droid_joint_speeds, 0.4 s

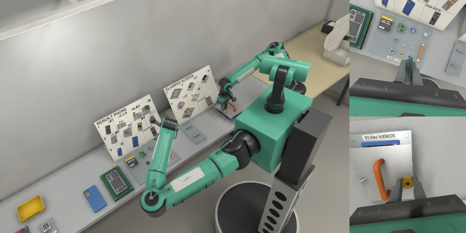R joints 93 51 -115 117 -99 69 -109, 487 -238 63, 0 0 -100, 6 100 0, 25. L joints 66 74 -59 134 -110 87 -123, 485 330 235, 41 0 -91, -1 -100 0, 11. Torso joints 646. Base. Camera -288 865 1357, 54 -45 -71, -71 -70 -9

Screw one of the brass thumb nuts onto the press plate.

[-0.02, -0.01, -0.01, -0.01, -0.02, -0.02, -0.02, 1.00, 0.00, 0.00, 0.00, 0.00, 0.00, 0.00, 0.00, 0.91, 0.000, 0.000, 0.000, 0.000]
